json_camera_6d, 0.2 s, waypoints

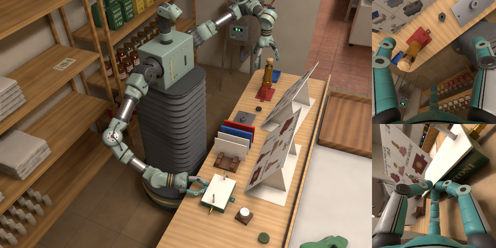R 92 291 1515, 99 15 2, -11 68 72, 6, tips 0 -12 145, 8 7 144, -8 7 145. L 439 -374 1820, 5 74 67, -59 56 -58, 142, tips 0 82 147, 71 -41 147, -71 -41 147. Base. Camera 1278, -5 -74 -67
{"right": {"position": [0.092, 0.291, 1.515], "rotation": [-0.096, 0.716, -0.692, -0.114, 0.682, 0.722], "gripper": 0.006, "thumb": [0.000, -0.012, 0.145], "index": [0.008, 0.007, 0.144], "middle": [-0.008, 0.007, 0.145]}, "left": {"position": [0.439, -0.374, 1.820], "rotation": [0.806, 0.365, -0.467, -0.590, 0.562, -0.579], "gripper": 0.142, "thumb": [0.000, 0.082, 0.147], "index": [0.071, -0.041, 0.147], "middle": [-0.071, -0.041, 0.147]}, "base": [0.000, 0.000, 0.000]}

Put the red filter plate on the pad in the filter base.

{"right": {"position": [0.078, 0.279, 1.512], "rotation": [-0.096, 0.715, -0.693, -0.114, 0.683, 0.721], "gripper": 0.007, "thumb": [0.000, -0.013, 0.145], "index": [0.009, 0.007, 0.144], "middle": [-0.009, 0.007, 0.145]}, "left": {"position": [0.439, -0.374, 1.820], "rotation": [0.805, 0.364, -0.468, -0.590, 0.562, -0.579], "gripper": 0.142, "thumb": [0.000, 0.082, 0.147], "index": [0.071, -0.041, 0.147], "middle": [-0.071, -0.041, 0.147]}, "base": [0.000, 0.000, 0.000]}
